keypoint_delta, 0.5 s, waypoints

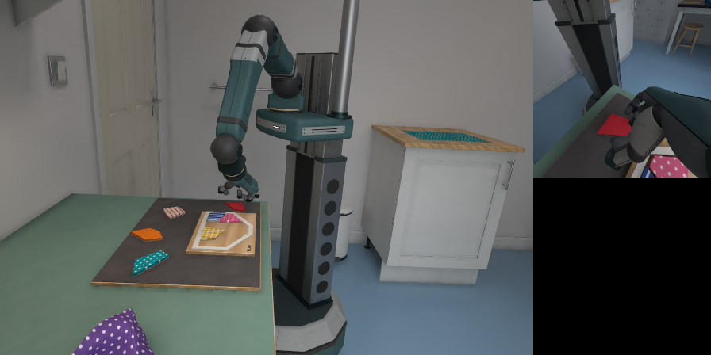R -79 384 1031, -43 75 51, 90 33 28, 32, tips 16 15 108, 16 79 109, 6 44 74. Base. Camera 434, 1 29 96, 100 -5 0

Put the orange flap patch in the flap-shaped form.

R494520509518511505525483528t500500500i500500500m500499500 B500500500
